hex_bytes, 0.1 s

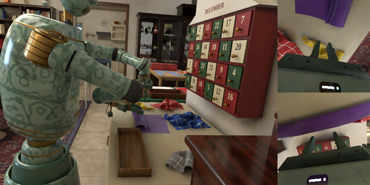R 26 306 973, 93 35 11, -12 0 99, 60. L 35 300 1163, 0 100 -1, -99 0 -10, 24. Base. Camera 1118, 1 21 98, 100 -6 0

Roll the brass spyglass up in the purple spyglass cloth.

82D7FE800800800800743800800800800800800C78800800800
